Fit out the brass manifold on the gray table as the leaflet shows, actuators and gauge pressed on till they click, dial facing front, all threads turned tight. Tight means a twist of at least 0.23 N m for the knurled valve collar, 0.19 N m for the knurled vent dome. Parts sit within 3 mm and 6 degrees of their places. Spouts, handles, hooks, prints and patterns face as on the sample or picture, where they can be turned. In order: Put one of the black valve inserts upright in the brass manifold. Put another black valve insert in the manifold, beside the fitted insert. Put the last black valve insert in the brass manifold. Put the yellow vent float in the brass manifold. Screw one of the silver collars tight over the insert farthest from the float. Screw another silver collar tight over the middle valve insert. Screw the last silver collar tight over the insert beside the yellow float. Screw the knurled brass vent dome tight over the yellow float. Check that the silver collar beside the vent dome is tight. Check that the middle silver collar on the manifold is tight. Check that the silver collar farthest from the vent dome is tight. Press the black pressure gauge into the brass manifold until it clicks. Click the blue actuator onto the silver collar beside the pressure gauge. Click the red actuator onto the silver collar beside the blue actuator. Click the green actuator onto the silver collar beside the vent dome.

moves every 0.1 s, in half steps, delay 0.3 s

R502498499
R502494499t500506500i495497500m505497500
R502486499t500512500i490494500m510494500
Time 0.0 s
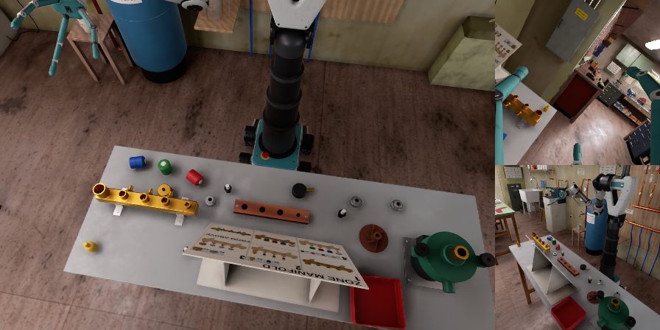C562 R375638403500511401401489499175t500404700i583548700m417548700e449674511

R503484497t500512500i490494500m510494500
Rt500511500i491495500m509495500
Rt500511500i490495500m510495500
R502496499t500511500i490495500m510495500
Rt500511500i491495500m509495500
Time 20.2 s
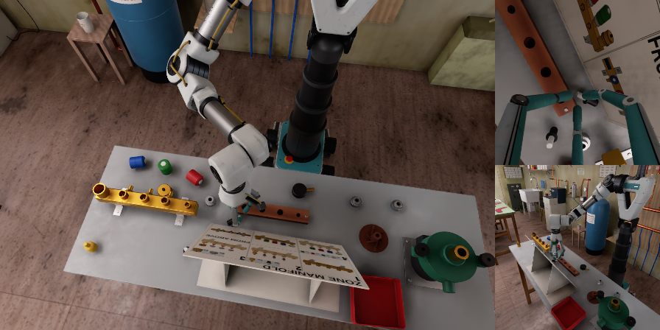C562 R488722325504600495409501458019t500484700i514508700m486508699e454665413

R500512494
R500516494500502500500
R500520494
R501520497
R502520499
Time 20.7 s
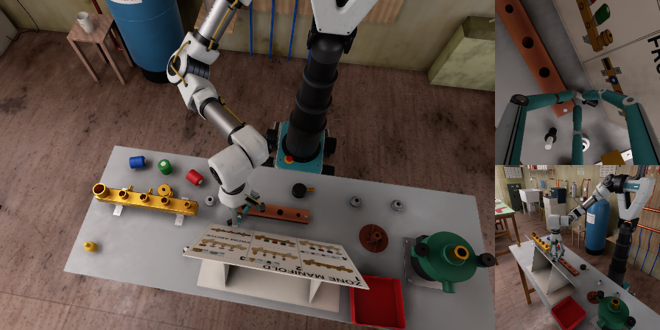C562 R488724324504600495409501458019t500484700i514508700m486508699e454665413

R503516501
R503512501
R503506501t500503500i497498500m502499500
Rt500505500i496497500m504498500
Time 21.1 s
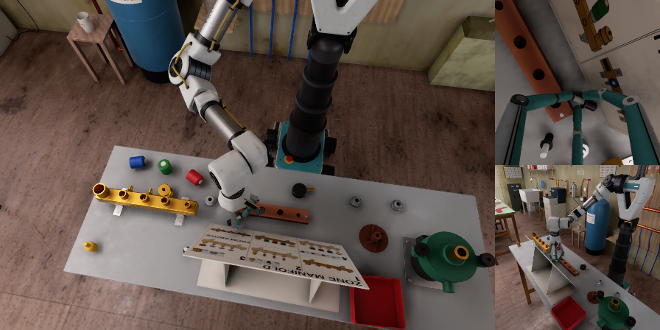C562 R487727323504600496409502459019t500484700i514508700m486508699e455666413

Rt500505500i495497500
R501498502501502502500t500501500i499500500m501500500
Rt500504498i494497497m506497498
Rt500509496i488493495m512493495
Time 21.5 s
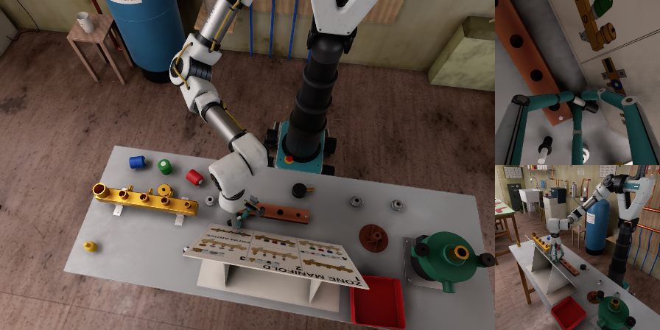C562 R487729323504600495409502459014t500487700i511506700m488507699e455666413

R503498501500502500500t500512495i485491493m515491493
hold
Rm514492494
Rt500509497
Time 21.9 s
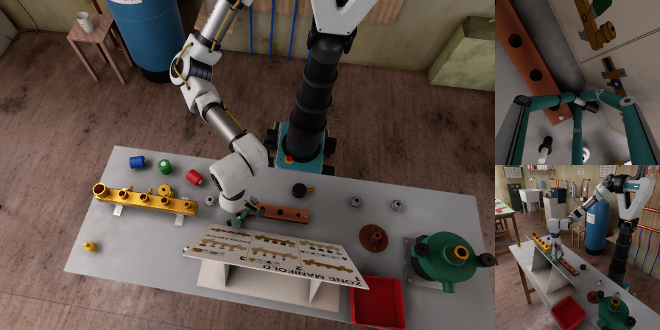C562 R487729324503600496408501460010t500489699i509505699m489506699e456666413

Ri486493494
hold
R503496501
R503490501
R503482501498500501500
R499472503497502499500
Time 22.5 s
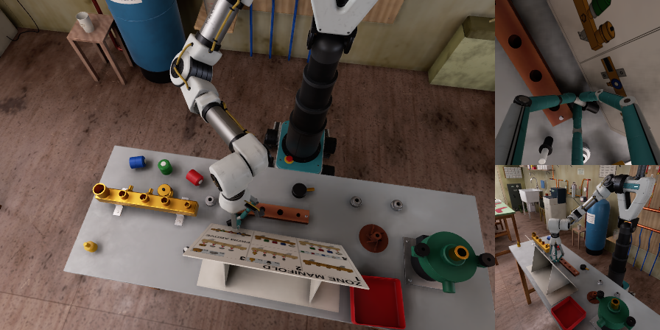C562 R487729324503600496408501460008t500490698i509505699m490505699e456666413

R495464504496506499500e480490509
R487456506491512497500
R482452508485520494500
R472456511482526491500
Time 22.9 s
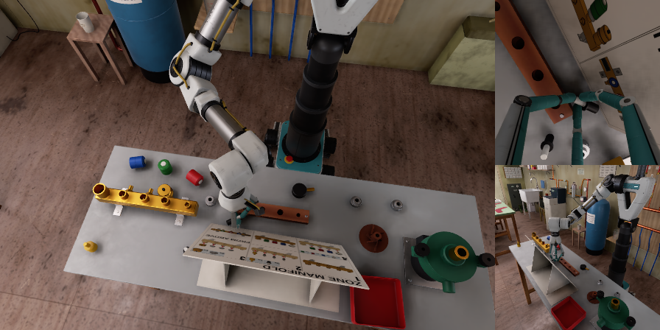C562 R487726323503600495408501461008t500490698i509505699m490505699e455666413

R466462513479532488500
R463466514476534485500
R461468515473536483500
R461468515475536483500
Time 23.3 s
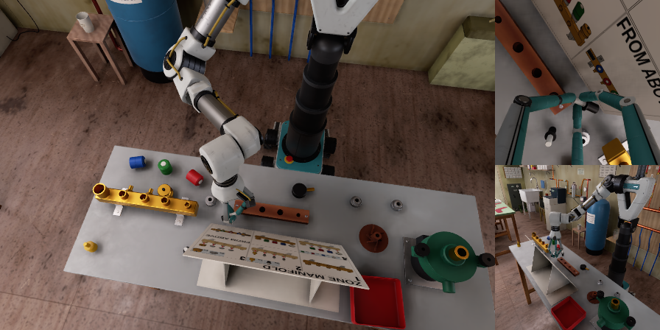C562 R483719324506599486404502472008t500490698i509505699m490505699e450665418

R461470515475534481500
R460470513476534478500i485493494m515493494
R461472515476534478500
R460470513475534477500
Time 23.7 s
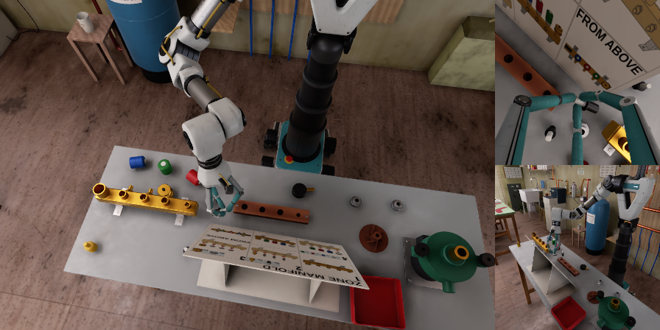C562 R477713325511595469401509493008t500490698i509505699m490505699e445666432

R463470514477532476500
R460470513477532474500
R462472513478530471500
R462472513477530470500
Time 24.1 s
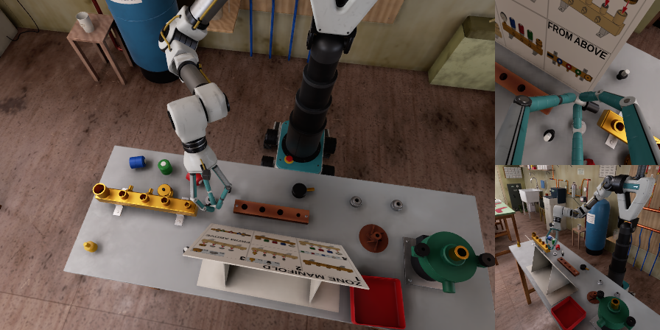C562 R470708326516587453403523511008t500490698i509505699m490506699e443667446

R462472513477528470500e519510572
R460472513479528469500
R460472513479528467500
R462472513480526465500
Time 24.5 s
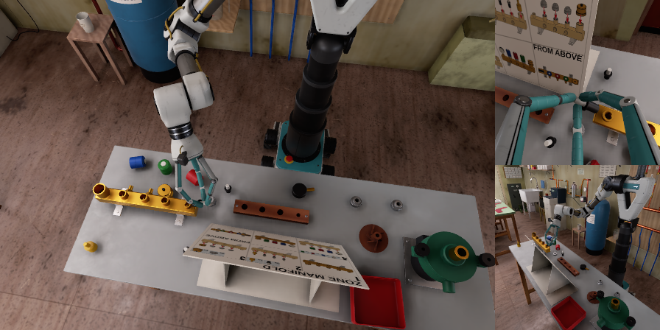C562 R463703327520576439412542524008t500490698i509505699m490506699e445669459

R462474513480524465500
R462476513480522465500
R460480513480522465500
R460484513479520463500
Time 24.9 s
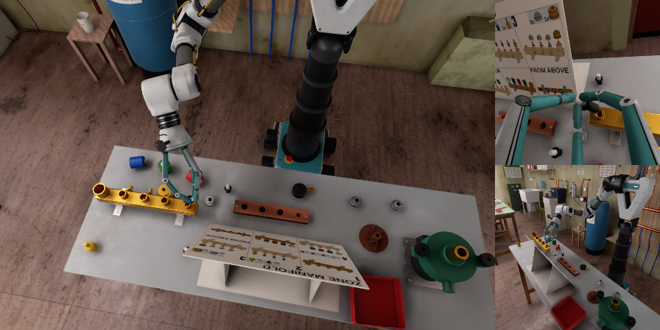C562 R456697329524563426428562530008t500490698i509505699m490506699e450672470

R458490512481518462500
R456498513481516460500
R453504511481516460500
R454510513480514458500
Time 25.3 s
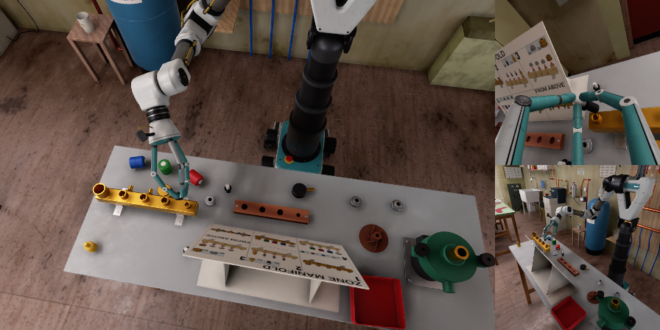C562 R449693330526548416448580529008t500490698i509505699m490506699e456675477

R454512513482512459500
R458516512483510461500
R463518508485508467500
R473522507489506472500
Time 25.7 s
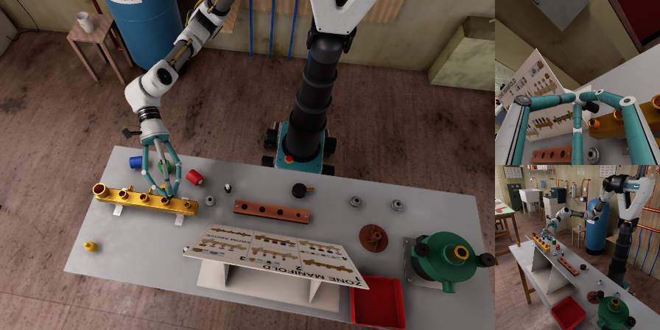C562 R440694331528531409472593523008t500490698i509505699m490506699e461678480

R481520506491504480500
R489518504
R497514503
R501508502
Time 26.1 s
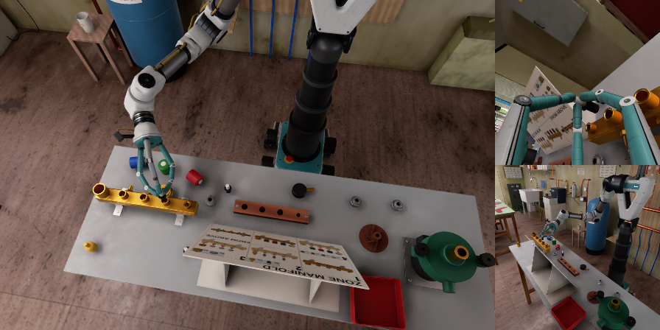C562 R434696332529517406492598516008t500490698i509505699m490506699e465681478

hold
hold
hold
R504500501502500499500
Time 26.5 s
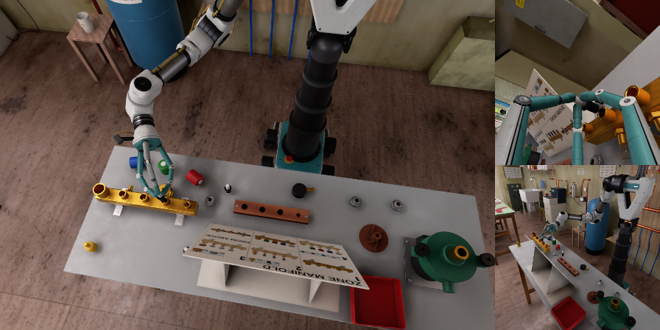C562 R432699333528515405495599514008t500490698i509505699m490506699e467682476

R505504503
R505512503t500508498i484494494m516493494
R503516503502500499500
R503520501
R503524501
R503526501
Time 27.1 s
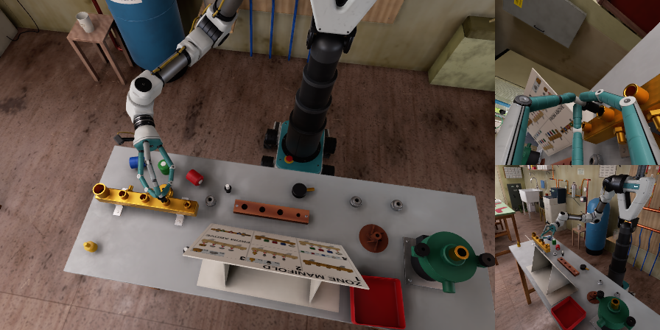C562 R433700333529516405496599515008t500490698i509505699m490506699e467682476

R503532503
R503536501
R503540503t500513496i486497495m515497494
R501538504
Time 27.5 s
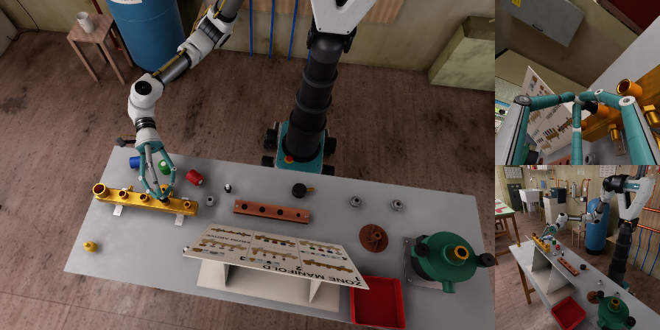C562 R433704333529516405496599515008t500488699i509503699m490504698e468683475

R501534504
hold
Ri486500495m514500495
hold
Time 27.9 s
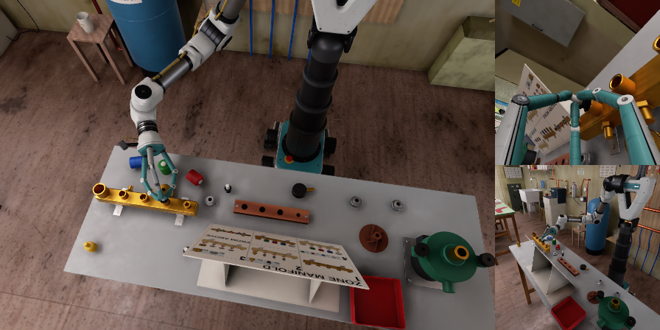C562 R433707333529515405496599514010t500484700i509500698m490500698e469684473

hold
R501520502
R501524502
R503528501
R503528501t500516494i487501496m514500496
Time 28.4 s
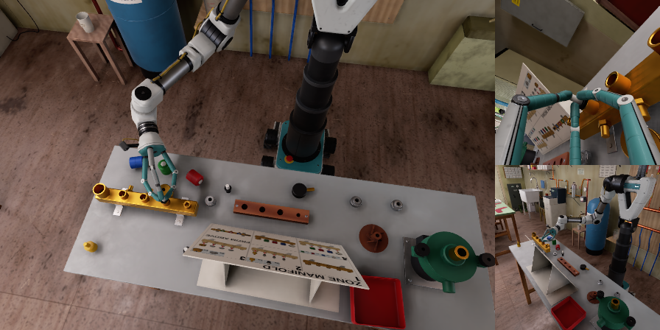C562 R433708333529515405496599514010t500484700i509500698m490500698e469684473

R503528501t500517494i486498495m514498495
hold
hold
hold
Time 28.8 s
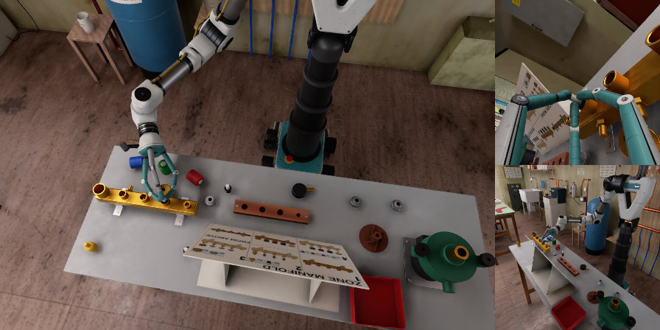C562 R433709333529514405496599514011t500483701i509499698m490499698e469684472

R503526501t500523493i483498493m517498494
R503528501t500531488i473492487m527492488
R503532501t500535487i469490485m530491486
R503532501t500535486m530491485
R503532501i470492485
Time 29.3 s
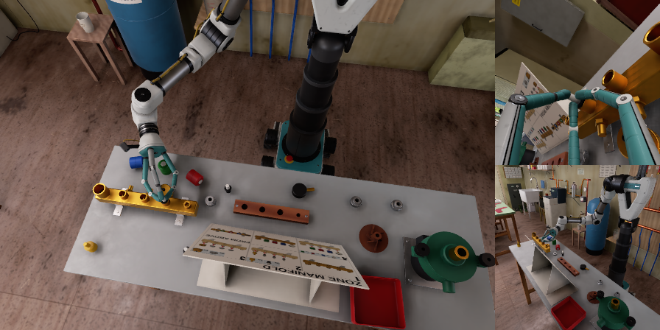C562 R433710333529514405496599513013t500481700i508497697m490497697e469684472

hold
hold
R503514501t500528491i478493490m522493490
R503498501t500510497i492498497m508498497
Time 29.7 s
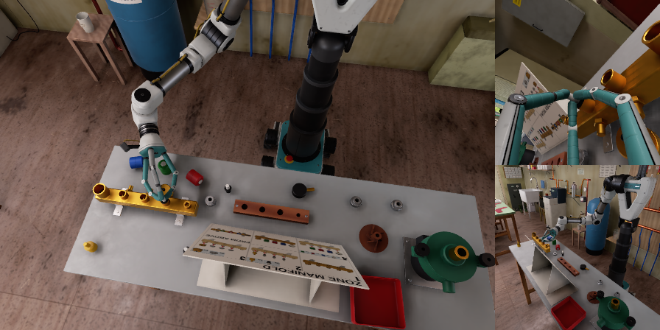C562 R433710333529514405496599513014t500479700i507494696m491495696e470684471

R503482501t500499500i501500500m499500500
R504470499t500498500i501501500m499501500
R504470499t500497500i501501500m498501500
R504478501500500500500t500496500i502501500
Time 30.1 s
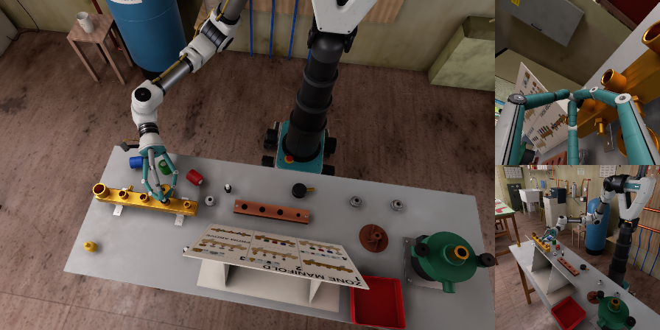C562 R433710333529515405496599515014t500479700i508495697m491495696e469684472

R502488506t500497500i502501500m498501500
R501486508t500499500
R498478513t500503500i506507501m496506501
R501468515503500503500t500505500i505510502m496509502
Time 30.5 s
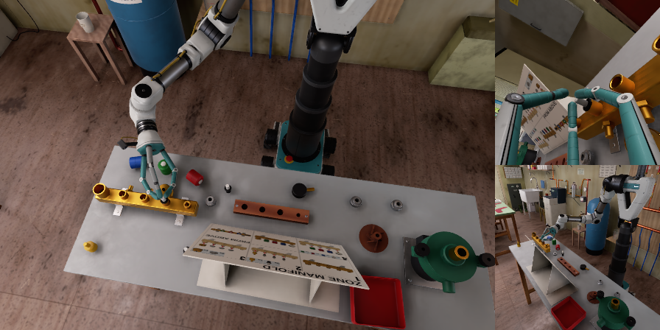C562 R433706333529516406496599516019t500476700i510496697m488497697e468683474

R503462508509498508500t500504499i504510502m497509502
R509460495515498512500t500502499i502506501m498506501
R518464473522496516500i501503501m499504501
R527470455528496520500i501502501
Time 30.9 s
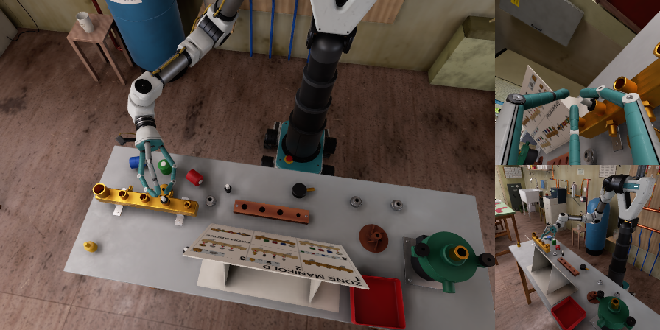C562 R432703335528517406495598517023t500479700i515504698m484504698e467682477

R535478440532494525500
R536484431533492529500
R537492427535492529500i500501500
R536498425537490528500
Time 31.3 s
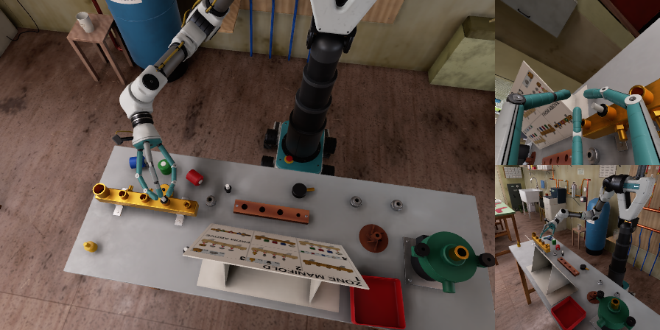C562 R435699330528533410485594530026t500480699i517509700m483509699e459677478

R538508429537490528500
R534516432537488528500
R534526436536488526500
R531532439536488526500
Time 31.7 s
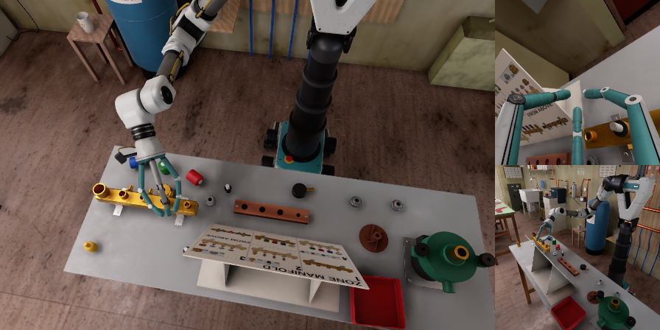C562 R441699318526556421468582547026t500480699i517510700m483509699e449672465

R528538444535488522500
R525542449532488521500
R521542461527488517500
R518538471521490512500
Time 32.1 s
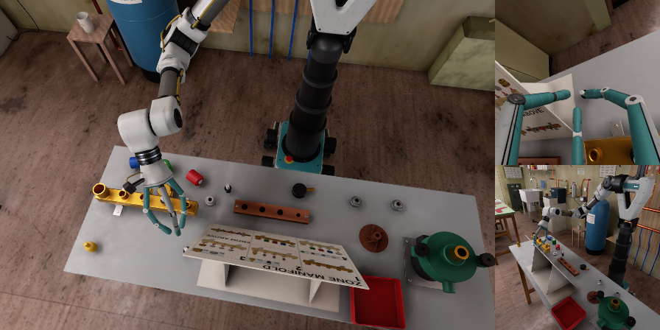C562 R446706307521575437452564561026t500480699i517510700m483509699e444668445

R511530484513494506500
R508520491506498504500
R504510499
hold
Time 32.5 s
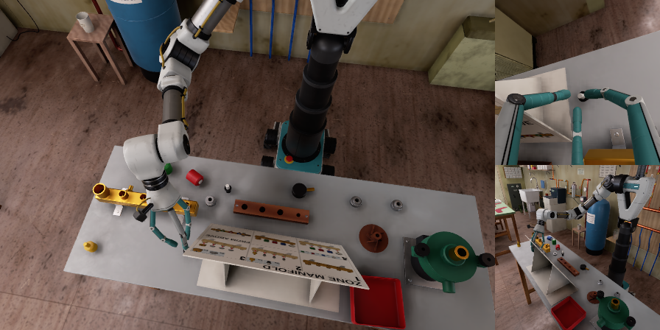C562 R449715301517586452442548566026t500480699i517510700m483509699e447665427

R503500503500500500500
hold
hold
R502504499
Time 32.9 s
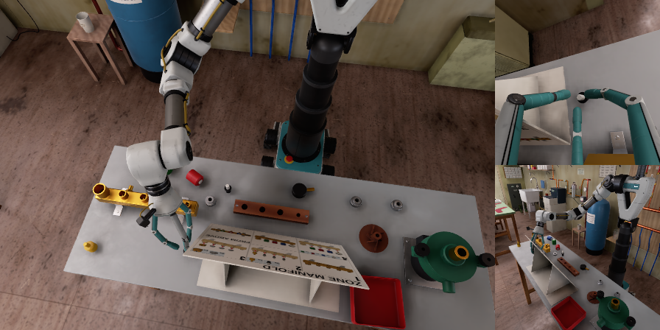C562 R449717301516587453442547566026t500480699i517510700m483509699e447666426

R504512499
R504526494
R504532494t500502500i497498500m503499500
R504530494t500508500i495497500m507496500
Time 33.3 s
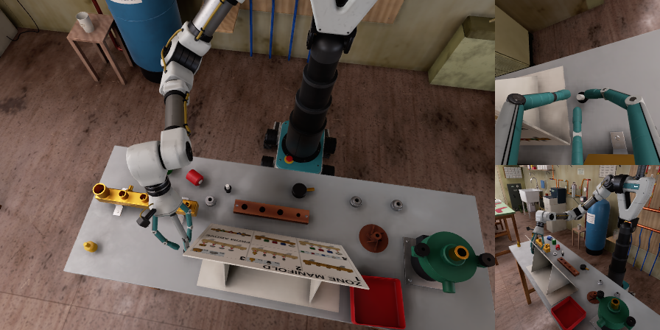C562 R449717301516587453442547566026t500480699i517510700m483509699e447666426

R503520497t500510500m504498500
Rt500505500i495497500m504498500
Ri497498499
R503498501500502500500t500505498i491495497m509495497
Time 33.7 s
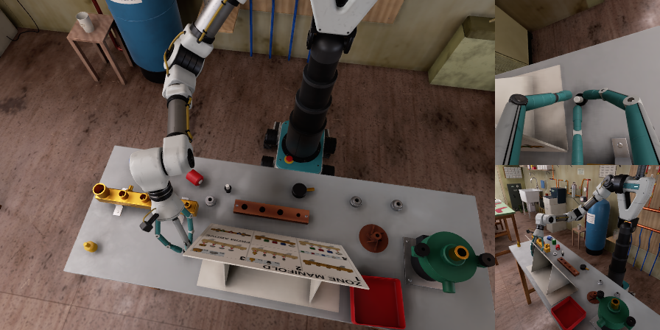C562 R450723299516587453442547566015t500487699i513508700m488507700e450667425

Rt500512495i484491493m516491493
Rt500516494i479488491m521488491
hold
Ri480489491
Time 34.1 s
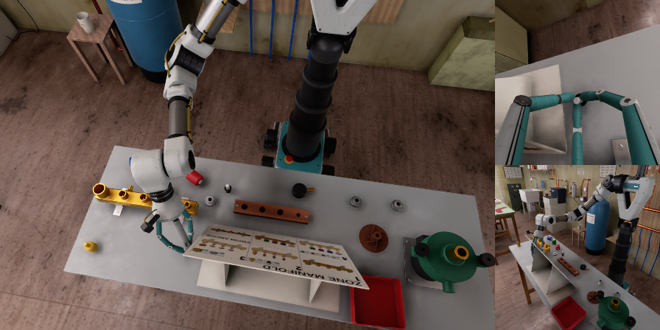C562 R450724299516587453442547567009t500490699i510505699m490505699e450668425

Rm520490492
hold
hold
R503490501
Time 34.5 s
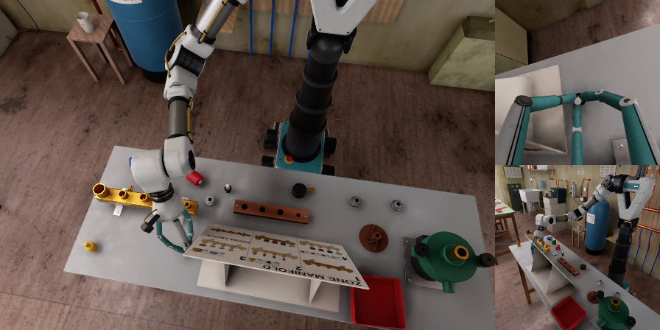C562 R450724299516587453443547567006t500492698i509505699m491504699e450668425

R501482504
R500468506501502502500
R496456512502504506500t500512496i479489491m521491491
R486440521502506514500e477484512
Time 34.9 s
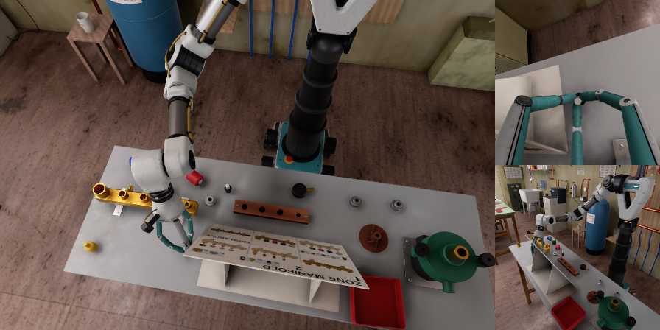C562 R450723299516587453443547567006t500492698i509505699m491504699e450668425

R475430533503508522500e468480519
R461428553505512528500
R450430567506516530500e476492537
R437430578506516525500e497510537
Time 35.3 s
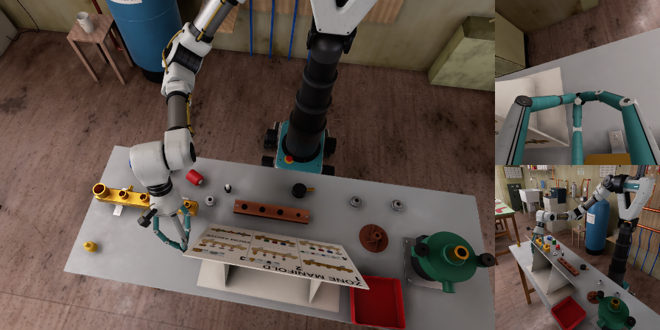C562 R447714302508588453442542569006t500492698i509505699m492505699e447665427

R429434585508514516500e502516539
R422440589509512503500i478490490
R418446590511508490500
R422460583510506480500
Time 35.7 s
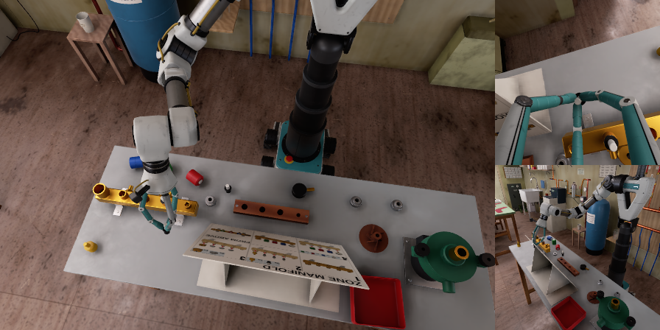C562 R437704313492589456442532575006t500492698i509505699m492505699e444665432

R431478571511502475500
R449500555509502476500
R464512539506500481500
R482516523504500488500
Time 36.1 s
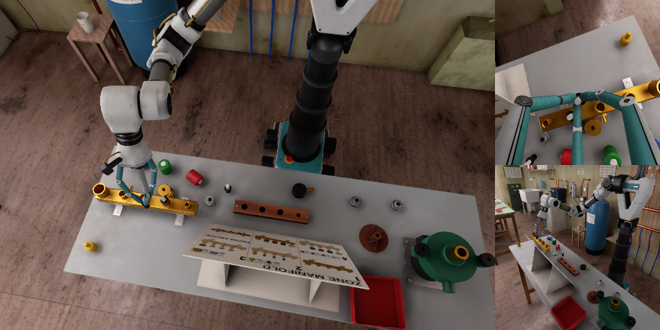C562 R423696328496592461448531580006t500492698i509505699m492505699e440663440

R491514511
R499508504t500511496m522491490
hold
hold
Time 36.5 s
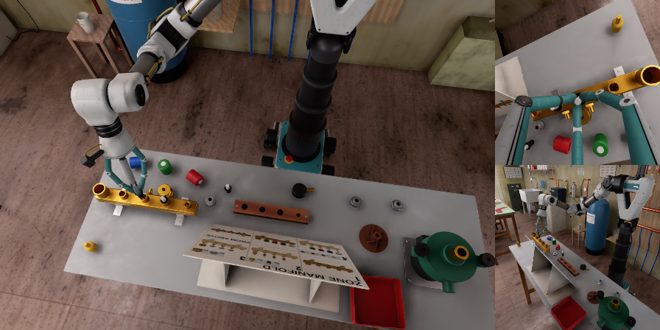C562 R417698335506593465452534581006t500492698i509505699m492505699e438661444

hold
R504498499504500501500
R505500496509500501500
R505506496511500503500
R505510496511500503500
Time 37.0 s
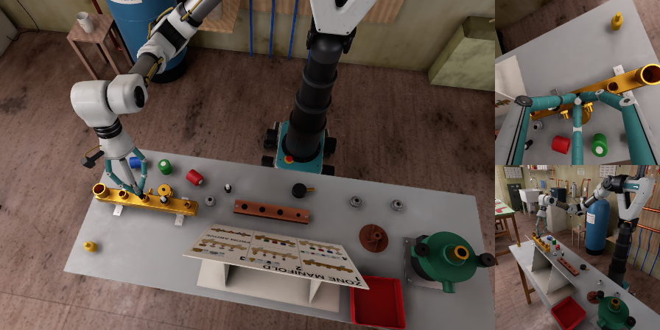C562 R417699335506594465452533581006t500492698i509505699m492505699e438661444

R504516499
R504520501
R503526503502500499500i478491490m522492490
R503528503
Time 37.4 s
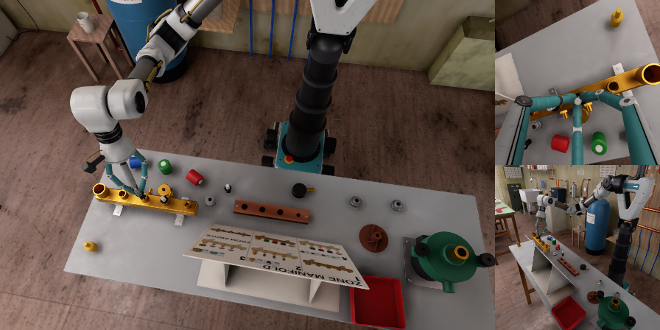C562 R417701335505595471451528583006t500492698i509505699m492505699e437660440

R503538501
R503542501
R503546503i477493491m520494493
R505550503t500514495i479491492m517491494e505508509
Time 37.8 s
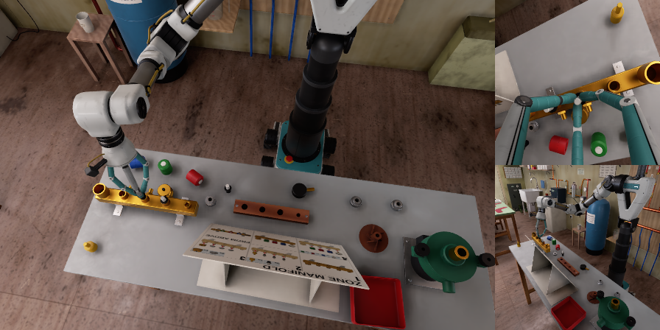C562 R417704335505596472451527583006t500492698i509504698m492504698e438661439

R504548501
R504542501
hold
hold
